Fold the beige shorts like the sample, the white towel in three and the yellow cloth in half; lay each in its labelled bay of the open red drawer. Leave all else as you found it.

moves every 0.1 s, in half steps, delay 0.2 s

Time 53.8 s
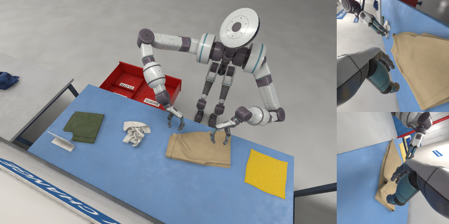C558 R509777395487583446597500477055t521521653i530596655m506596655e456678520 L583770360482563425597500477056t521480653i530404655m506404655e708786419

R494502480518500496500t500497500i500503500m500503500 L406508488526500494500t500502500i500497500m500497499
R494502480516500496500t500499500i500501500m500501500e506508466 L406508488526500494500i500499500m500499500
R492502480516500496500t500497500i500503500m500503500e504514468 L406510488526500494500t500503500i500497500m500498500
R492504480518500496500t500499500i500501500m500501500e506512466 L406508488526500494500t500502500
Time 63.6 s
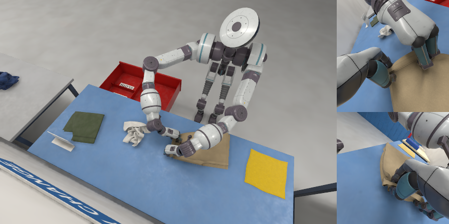C558 R509798379514599497596486477003t521552649i530574653m506576652e464708485 L505797348511599498597489477003t524447649i530424653m506424652e615744401

Ri500486495 Lt501487495i500515495m501504498
R500510500 Lm501505499
Rt503515494m501494498
hold
Lt500486495i499516495
R500508500
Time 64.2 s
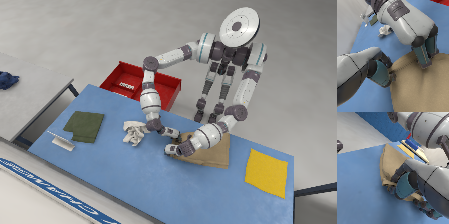C558 R509797378515599497596485477002t521552649i530574653m506575653e464709485 L505797348511599497597488477002t524447649i531424654m506425653e615744401

Lm500505498
Rt503516494 Lt500485494
Li499517494
Ri499486495
hold
R500502500 L504506496
R502492498 L506496496
R506474498500500502500 L506478496500500500500
R510454498500500506500i500485495m500494498 L506460498500502502500m500505498
R512440500502500506500 L508446502500502504500
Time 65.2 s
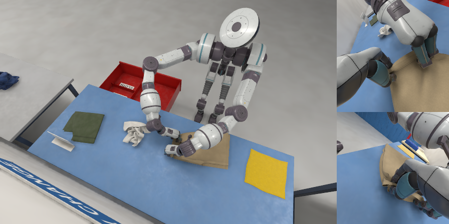C558 R510795378514599497596486477002t521552650i529574654m506574653e464707485 L505795347512599498597488477001t524447650i530425654m506426653e616743401

R514438500502500506500t503516494 L512442502502502504500m500505498
R516442500502502506500t503517494m500494498 L514444502502502504500
R520444500502504506500 L516446502502504504500t501484494
R524446502502506504500i499484494m500493497 L518448504502504504500
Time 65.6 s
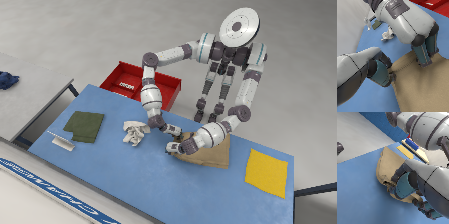C558 R512783378509600498597490476002t521552650i530574654m506574653e464699486 L508783348509600498596491475001t524447650i530425654m506427653e620741398

R526446504502506504500t503518493e498480512 L520446504502504504500e528484486
R526444506502504506500e498482510 L520446506502504504500m500505498e526482486
R524444504502504506500 L520444502502506506500i500517494
R524444502502504504500 L518446504502506506500
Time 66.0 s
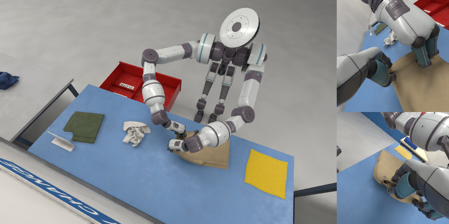C558 R517773379506600499596494472001t521552651i529574654m506574653e464694488 L511773348506600498596494473001t524447650i530425654m506427653e624739396

R524446504502506504500 L520446504502506504500i499518494m501505498
R522452504502504504500 L518452504502504504500
R518462502502504504500 L514462502t501484493
R512476500 L508478502502502502500t501483493m500505498
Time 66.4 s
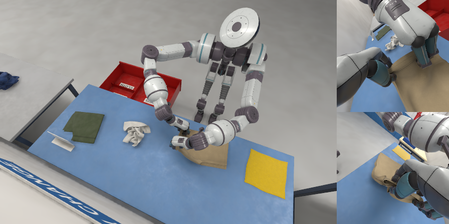C558 R521762379502600500595498469001t521552651i529574654m505574653e465687489 L515762349502600499595498469000t524447650i530425654m506428653e629736393

R504488500 L502490500502502500500
hold
hold
R500500500
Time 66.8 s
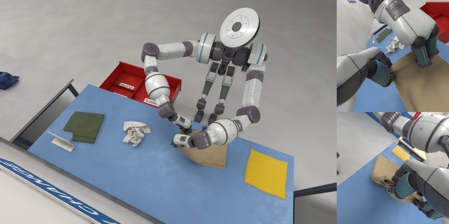C558 R523757380500600501595500468001t521552651i529574654m505574653e466683489 L516758350501600500595499467000t523447650i529425655m505428653e631735393

hold
hold
hold
R504486502 L502486502
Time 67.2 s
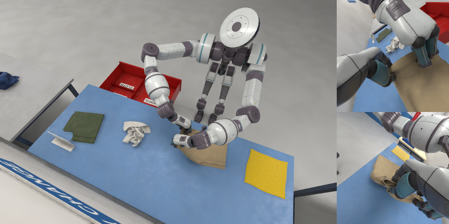C558 R523757380501600500595500468001t521552651i529574654m505574653e466683489 L516758350501600500595499467000t523447650i529425655m505428653e631734393

R508470506 L504470506
R512450510498502502500 L508450510500502500500
R516438512 L512438514e510470492
R518432514500504500500 L512430516500502500500
R518432514 L512432514500502500500
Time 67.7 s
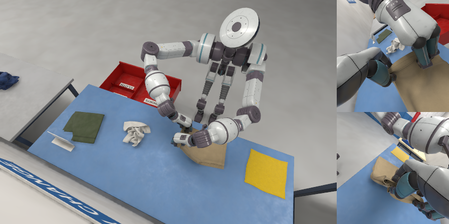C558 R525752380500600500595500467001t521552651i529574654m505574653e466680490 L517753351501600500594499467000t523447650i529425655m505428653e631732392

R516432512500502500500 L510434514
R516434512500502500500 L510434514500502500500
R516432512 L510432514500504500500
R516432512500502500500 L512432514
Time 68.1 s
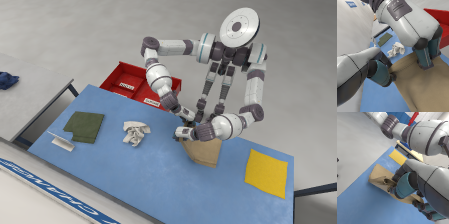C558 R529736383500600500594500465001t521552651i529574654m505574653e467672494 L520737354501600500594499466000t523447650i529425655m505428653e633724390

R516432512500504500500 L512432514502502500500e502460496
R518432514 L510432514500502500500
R514432514500502500500 L508432516500504500500i500518493
R510432516500504500500 L504432518
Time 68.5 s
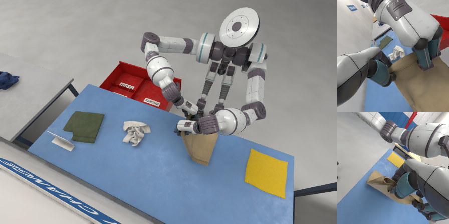C558 R532724386500600499593500464001t521552651i529574654m505574653e468667496 L522724357500600500593500464000t523447650i529425655m505428653e633719390

R506432516 L502432518500504500500
R506432518502504500500 L502432518500504500500
R506432516 L502432518500504500500
R506432516500504500500 L504432516
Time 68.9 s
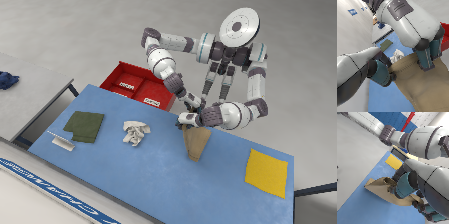C558 R534710389499600499592500462001t520552651i529574654m505573653e469661500 L523710360500600500592500462000t524447650i530425655m505428653e632711390

R506430516 L504432518500504500500e496448506
R506430518500504500500e500492510 L502432518e504432506
R508432518e500496506 L502430518500504500500e500434508
R506436516500504500500e502496502 L502434516e492448510
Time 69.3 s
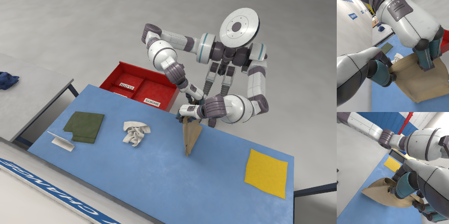C558 R535694392499600499591500459001t520552651i529574654m505573653e471655503 L524694364500600500591500459000t524447650i530425655m505428653e630698391

R506446512e508482508 L502448514500504500500e488462512
R504460508e510480508 L502462510
R502478506 L502480506
hold
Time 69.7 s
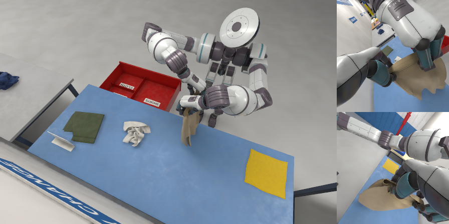C558 R536682396499600499590500457001t520552651i529573654m505573653e472653505 L524682368500600500590500457000t524447650i530425655m505428653e628689393

hold
L498500498
hold
hold
